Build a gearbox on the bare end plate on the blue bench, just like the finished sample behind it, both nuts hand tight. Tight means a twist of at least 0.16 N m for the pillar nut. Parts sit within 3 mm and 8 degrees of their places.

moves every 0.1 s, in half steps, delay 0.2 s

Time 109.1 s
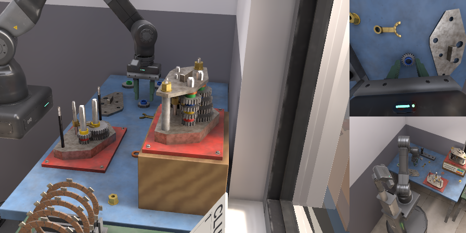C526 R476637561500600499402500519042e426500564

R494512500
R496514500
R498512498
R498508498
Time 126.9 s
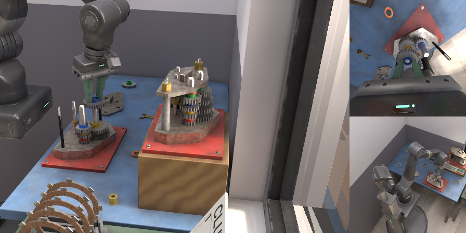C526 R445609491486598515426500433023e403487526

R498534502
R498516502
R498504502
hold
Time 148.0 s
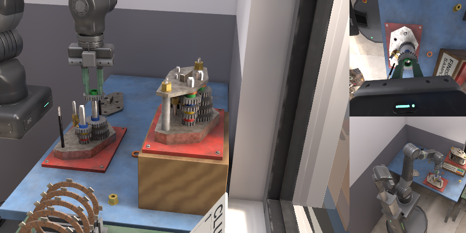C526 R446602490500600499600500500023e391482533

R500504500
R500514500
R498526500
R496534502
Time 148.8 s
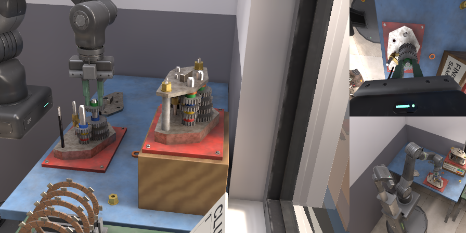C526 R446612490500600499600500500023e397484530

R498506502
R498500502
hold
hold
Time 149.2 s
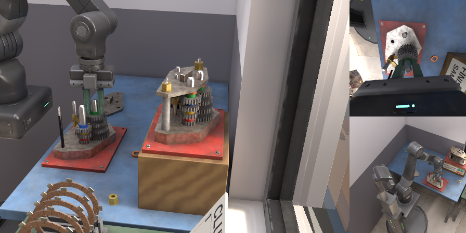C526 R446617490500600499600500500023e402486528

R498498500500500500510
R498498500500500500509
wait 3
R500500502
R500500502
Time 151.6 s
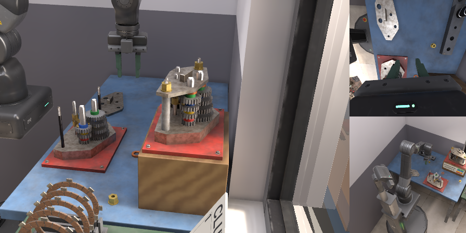C526 R468603528500600505600500500042e400484544

R564538608508500498500
R564540608506500498500
R564540608506500498500
R564540608508500498500
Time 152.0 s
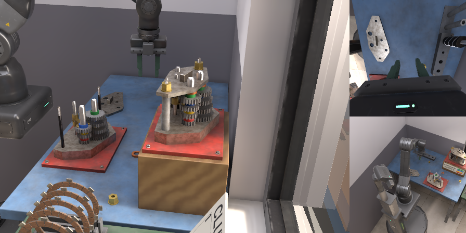C526 R482610551500600510600500500042e413490553

R562542606508500498500
R562544606506500498500
R564544606506500498500
R564544604506500498500
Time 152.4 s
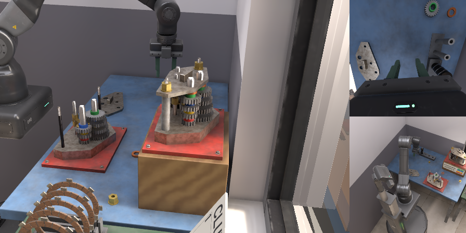C526 R496619574500599514600500500042e426500564

R562546602506500498500
R556546596506502500500
R551542585506502500500
R536532560506500498500
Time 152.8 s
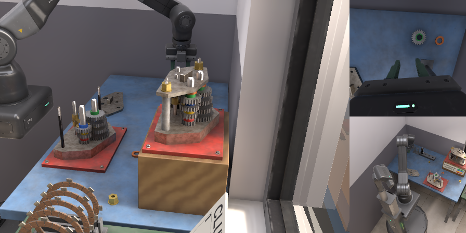C526 R509628597500599517600500500042e437513576

R522522535
R509510515
hold
R500498498
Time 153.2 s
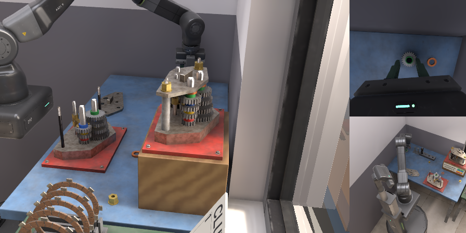C526 R518636611500598520600500500042e443525583

hold
hold
hold
hold
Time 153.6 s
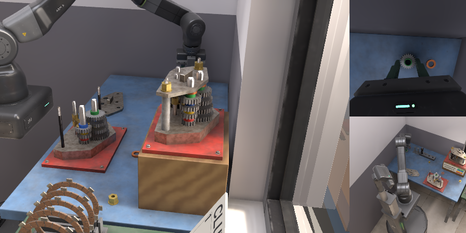C526 R518636611500598520600500500042e444525583

hold
R496496496
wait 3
R500506502
R500512504
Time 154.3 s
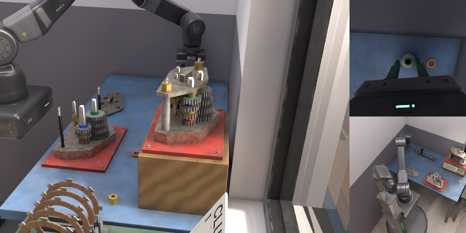C526 R518636611500598520600500500042e443525583

R498514504
R498510500
R498508498
R498504498
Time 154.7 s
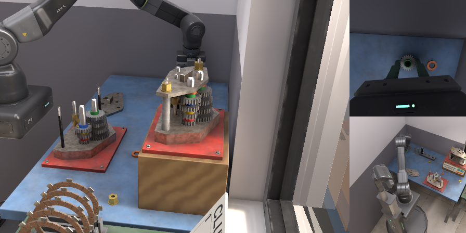C526 R518639612500598520600500500042e444527584

hold
R496498500500500500460
R498498500500500500460
R498498498500500500460
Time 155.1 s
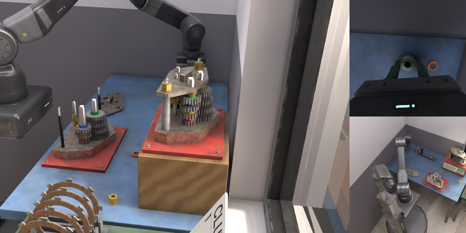C526 R518640612500598520600500500042e445527584

hold
R498498498500500500477
hold
hold
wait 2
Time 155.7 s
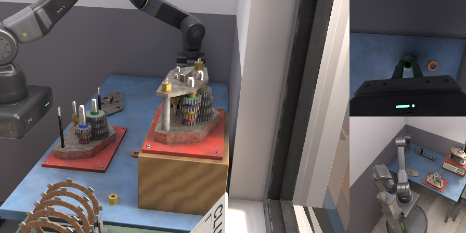C526 R518640612500598520600500500023e445527584

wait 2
R496484496
R493466490
R480446469
R465436444
R451434419500502500500
R444440404
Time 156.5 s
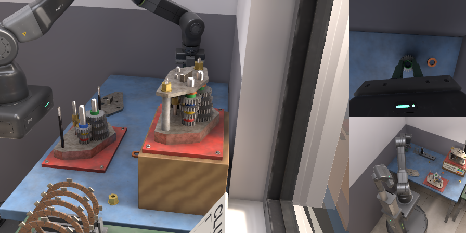C526 R517634609500598520600500500023e442522582

R438446400500502500500
R438452398
R436456396500502500500
R436460394
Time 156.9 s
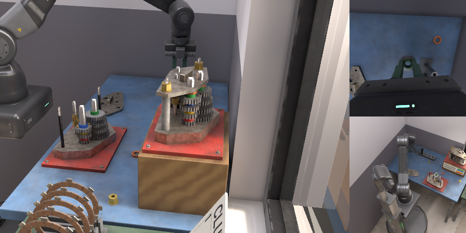C526 R505621590501598521600500499023e432507570

R436462392498502502500
R436464392498502502500
R434466394
R434468394500502500500
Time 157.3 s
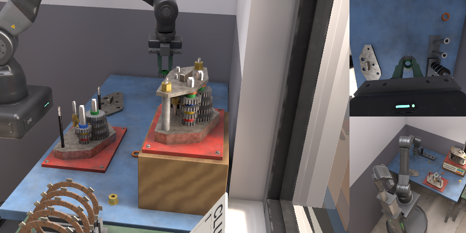C526 R492613568501598521600499497023e420495558

R434470392
R434472392
R434474392498502502500
R434476392
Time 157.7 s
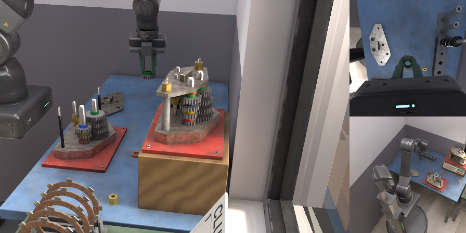C526 R478606545502598521600499496023e409488547

R434478392498502500500
R435478390500502500500
R435480390500502502500
R435484390498502502500
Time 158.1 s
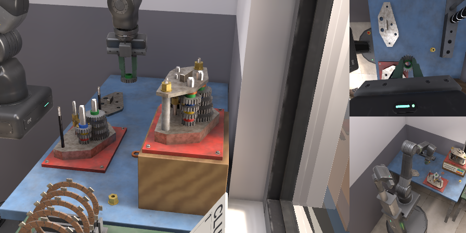C526 R465601523502598520600499494023e399484539

R435488390
R434492392498502500500
R440500400
R447510415
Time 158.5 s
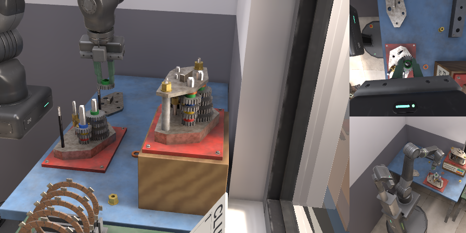C526 R451598499502598521600500493023e392483532

R465518442500502502500
R484520471
R495514490
hold
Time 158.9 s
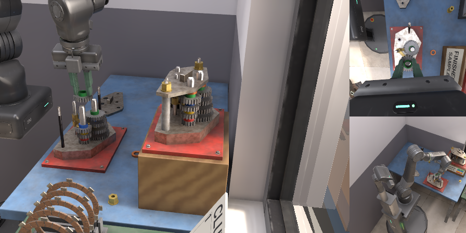C526 R440600482502598521600500491023e392484524

hold
R500498502
hold
hold
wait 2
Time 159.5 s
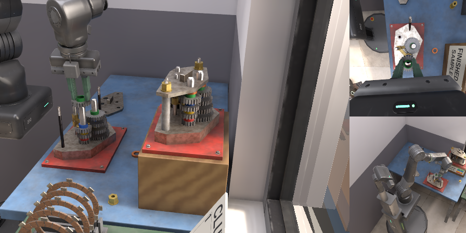C526 R439602480502598520600500491023e393484523

R500498504
R500500506
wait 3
R498504502
R498512502
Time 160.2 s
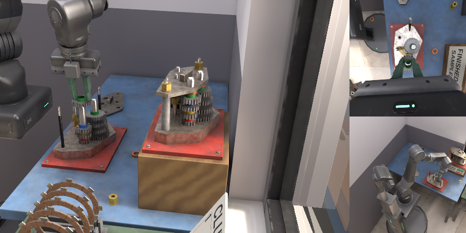C526 R440602481502598520600500491023e393484523

R500526502
R500536500
R498548500
R498554500
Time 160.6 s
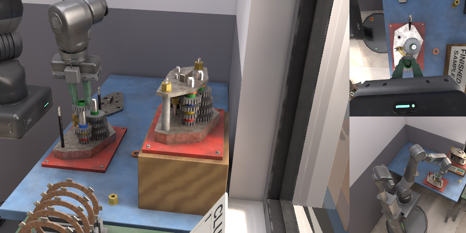C526 R440606481502598520600500491023e395485521

R498540502
R498522502
hold
hold
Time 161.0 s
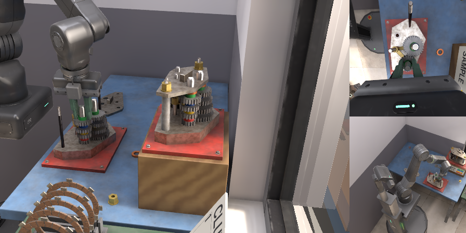C526 R440616481502598521600500491023e400489517

hold
R500500502500500500510
R500500502500500500509
hold
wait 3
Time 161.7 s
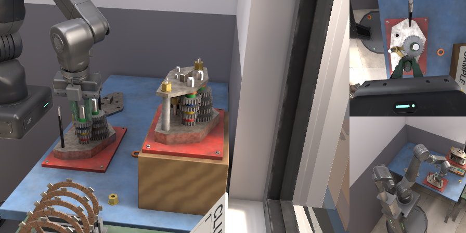C526 R440617481502598521600500491030e401489516

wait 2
R498484502
R498466502
R498440502
R502424502
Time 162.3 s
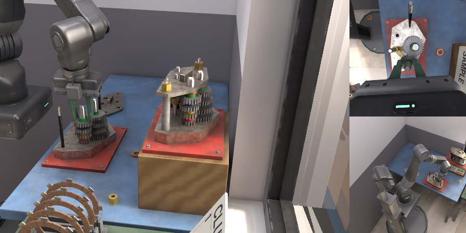C526 R440615481502598521600500491032e400489517

R512428503500508498500
R528450502502520498514
R556488499506540498500
R582526499510556499500
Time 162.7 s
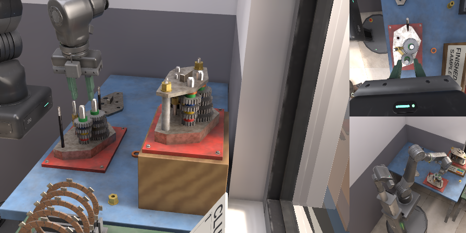C526 R441600481504598520599499487032e393484523

R596558500512564497500
R598574498510566495500
R588588497508562493500
R576596497506556492500
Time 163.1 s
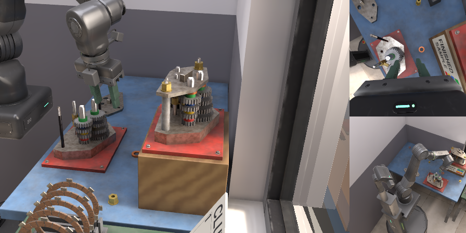C526 R459608480514596524586500448046e401488519

R560596498504542494500
R542590499502530494500
R522568499500516496500
R506544500498506498500
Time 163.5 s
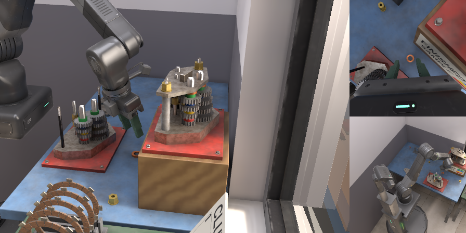C526 R475628479526594521562501421046e417499511

R500520502498502498500
hold
hold
hold
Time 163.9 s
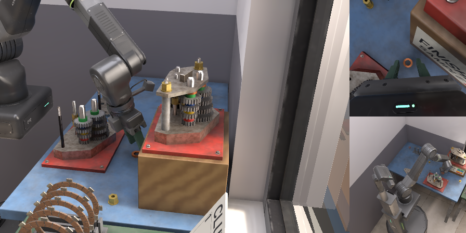C526 R477636479528594520557500418046e423505508

hold
R500510502
R500522504
R500526504
R498520504
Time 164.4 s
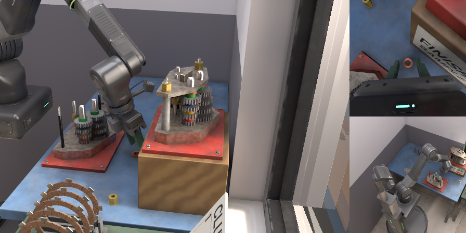C526 R477638479528594519557500418046e423505508

R498512502
hold
R500502502
R500500502500500500460
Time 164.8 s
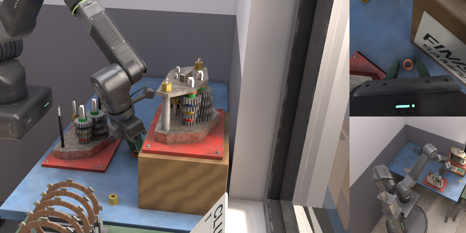C526 R477642480528594519557500418046e426508506

R498498502500500500460
R498498502500500500460
hold
R500498502500500500464
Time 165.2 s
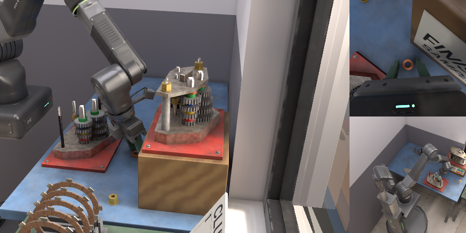C526 R477642480528594519557500418045e426508506

hold
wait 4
R498486500
R496470502
R490442501
